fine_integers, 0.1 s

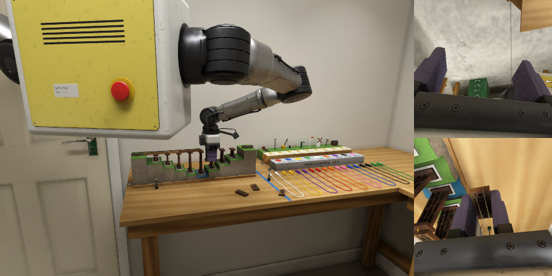R 457 -144 127, 0 0 -100, -94 -35 0, 23. L 302 410 602, 0 0 -100, 0 -100 0, 94. Base. Camera -502 -285 444, 96 16 -24, 16 -99 0
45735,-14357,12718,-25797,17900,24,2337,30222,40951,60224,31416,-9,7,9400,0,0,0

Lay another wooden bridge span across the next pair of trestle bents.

50417,-12783,16060,-25960,17654,18,36,30221,40956,60234,31417,-2,10,9400,-1,11,-1
